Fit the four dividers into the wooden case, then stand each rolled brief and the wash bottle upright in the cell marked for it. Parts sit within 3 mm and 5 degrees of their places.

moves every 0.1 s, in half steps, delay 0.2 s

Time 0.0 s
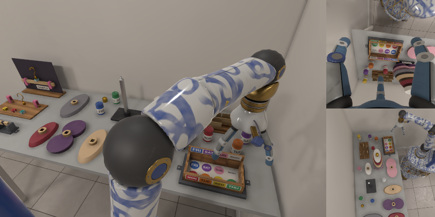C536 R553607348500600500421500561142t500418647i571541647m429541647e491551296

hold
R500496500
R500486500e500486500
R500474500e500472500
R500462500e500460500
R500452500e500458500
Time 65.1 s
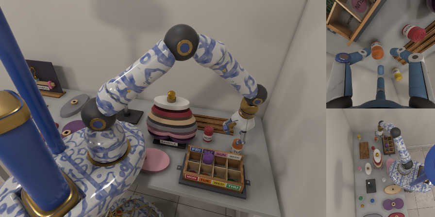C536 R579652407499598521500479598051t500466646i529517646m471517647e511543385

R508510503
hold
hold
R500500500500500500500
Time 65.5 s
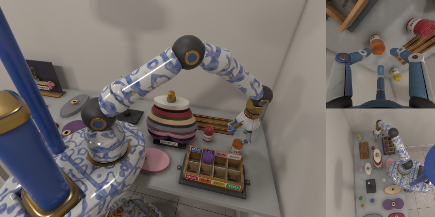C536 R584655410499598521494479598052t500466646i529517646m471517647e516550387

hold
hold
R499510498t500498500i503502500m497501500
R499522498
R500538500t500498500i502501500
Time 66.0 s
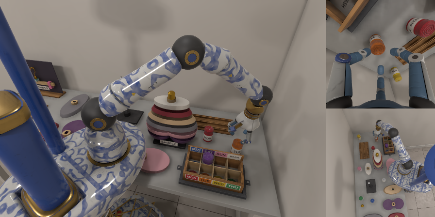C536 R584655410499598521494479598052t500466646i529517646m471517647e516550387

R500544500
R500540500
R500526500
R500514500
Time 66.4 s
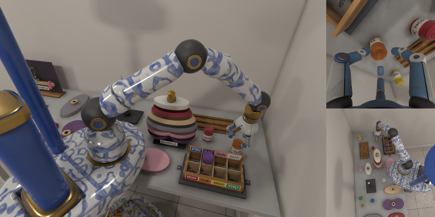C536 R584662410499598521494479598057t500464646i532518646m468518647e519554387

hold
hold
hold
Rt500505500i496498500m504498500
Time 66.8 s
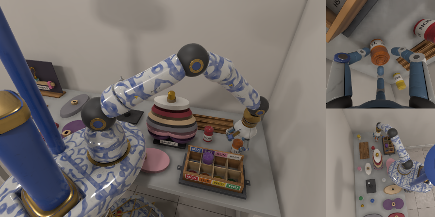C536 R584666410499598521494479598057t500464646i532518646m468518647e520556387

hold
Ri496498500m504498500
Rt500505500i496498500m504498500
Ri496498500m504497500
Rt500505500i496498500m504497500
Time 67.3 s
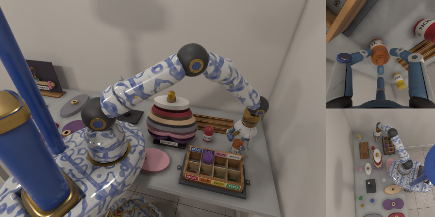C536 R584666410499598521494479598048t500469646i528516646m472516647e520556387

Rt500503499i496498499m504498499
Rt500508497i489493496m511494496
Rt500514495i482489492m518489492
Rt500515494i481489491m520489491
R500490500m519489491
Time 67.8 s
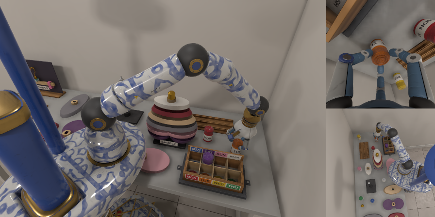C536 R584666410499598521494479598043t500471647i526515647m474515647e520556387

R500476500i483490492
R497452497500502500500
R493424494500504500500m518489492
R482406486500506500500
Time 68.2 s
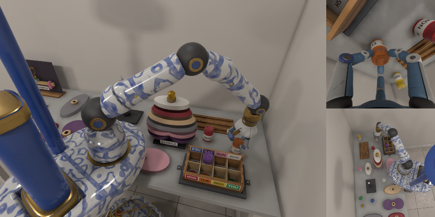C536 R584664410499598521494479598041t500472646i525514646m475514646e519555387

R468404474500506500500
R450420459501508502500
R434440446499508503500
R422464436499506503500
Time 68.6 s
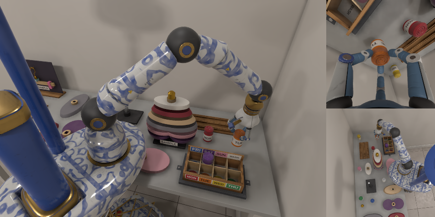C536 R581646407500598521498479598041t500472646i525514646m475514646e511542385

R415484430501506502500
R412496429501506502500
R412500429499504503500
R416502432499504503500
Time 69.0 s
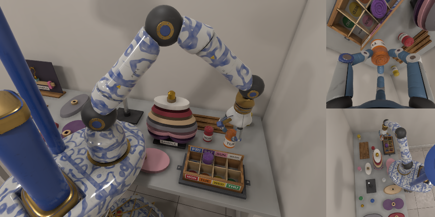C536 R566637394501598521503479598041t500472646i525514646m475514646e498529378

R416506434499504503500
R431508443499504503500
R453512460499504503500
R474512478498504501500
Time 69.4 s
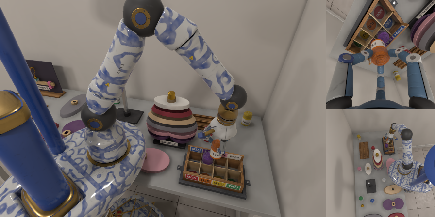C536 R548638379502598521507479598041t500472646i525514646m475514646e487522372

hold
hold
hold
R500516500498500501500
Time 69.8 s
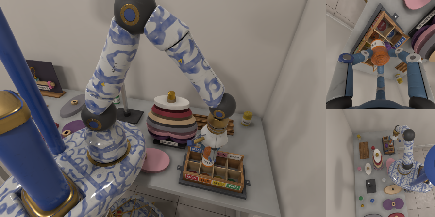C536 R542640373502598520509480597041t500472646i525514646m475514646e484520370

R498534501
R498556501498500501500
R498572501e549530498
R498578501e554536496
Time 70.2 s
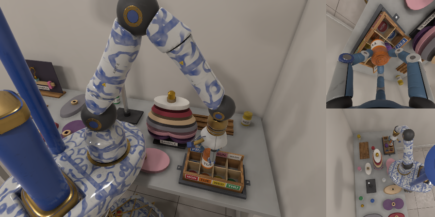C536 R542643374502598519509480598041t500472646i525514646m475514646e486521370

R498574501
R499556498499500498500m517488492
R500534500
R500514500
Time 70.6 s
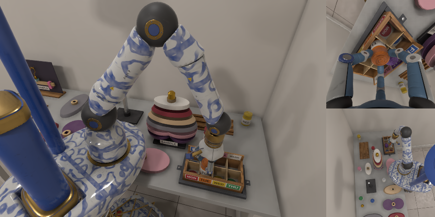C536 R541659374501598519509481598041t500472646i525514646m475514646e497528369

hold
hold
hold
hold
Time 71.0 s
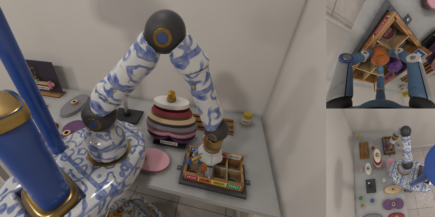C536 R541664374502598519509481598041t500472646i524514646m475514646e500531367

Rt500511496i487492495m513492495
Rt500504499i496497499m505497499
Rt500499500i501500500m499500500
Rt500499500i501501500m499501500
Rt500499500i501501500m499501500
Rt500498500i501501500m498501500
Rt500498500i502501500
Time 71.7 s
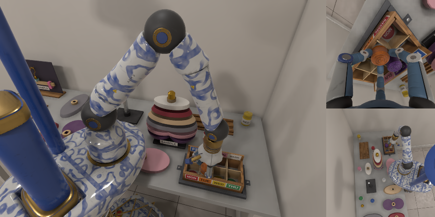C536 R541663374502598519509481598045t500469647i526515646m473515647e500531367

hold
Rt500499500
Rt500499500m499501500
R500496500i501501500
R500482500t500499500
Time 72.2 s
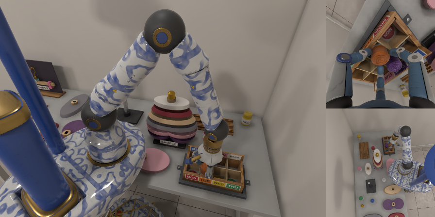C536 R541663374502598519509481598049t500467647i528516646m471516647e500531367

R500464500
R500432500
R501406502
R500390506
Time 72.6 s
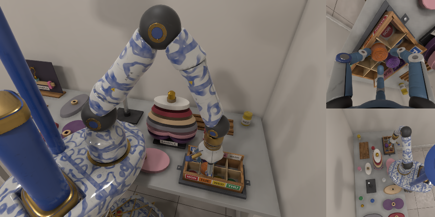C536 R541658374502598519509481598052t500466647i529517646m471517647e498529368

R500386511
R499386515
R498388522
R497390531501502502500
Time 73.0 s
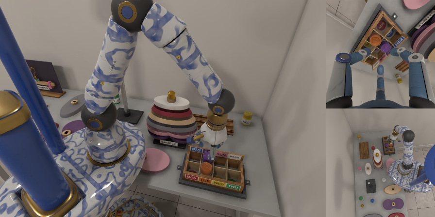C536 R541635375503598519509481598052t500466647i529517646m471517647e482519372

R496396545
R493410565
R489428583
R487456599
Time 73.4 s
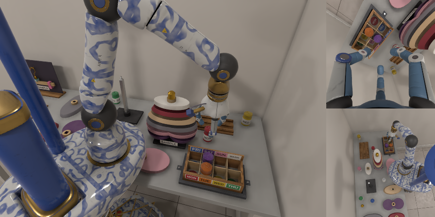C536 R540613383503598518510481598052t500466647i529517646m471517647e468514374

R484482609
R484496615503500501500
R484498615
R484500615502500499500
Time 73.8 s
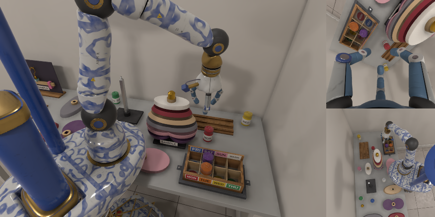C536 R537605404502598518510482598052t500466647i529517646m471517647e462513376

R484500613
R484500613
R484500613
R484500615
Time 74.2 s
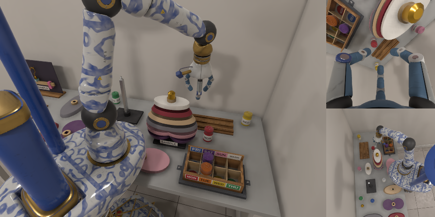C536 R533605428502598518510482598052t500466647i529517646m471517647e464513381

R484498615502502499500
R484498613
R482500614504500500500
R477500612
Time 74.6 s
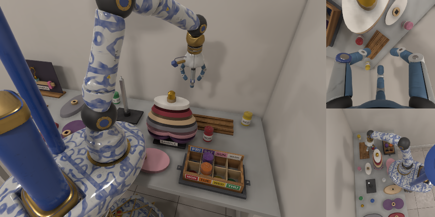C536 R529605452502598518511482598052t500466647i529517646m471517647e469516389

R470500610
R455498605
R443500597
R427500584502502499500
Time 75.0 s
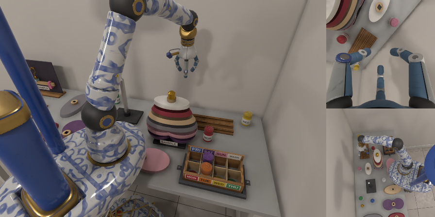C536 R523605475502598519511481598052t500466647i529517646m471517647e474520399

R413498570
R399498554
R392498537
R387498518
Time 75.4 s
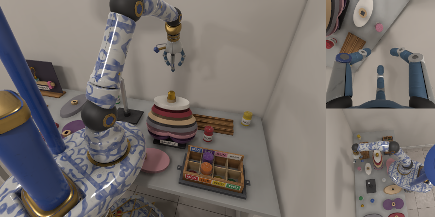C536 R507605492502598519512481597052t500466647i529517646m471517647e472523408

R386498505
R385498497
R385500495
R384498493501500502500
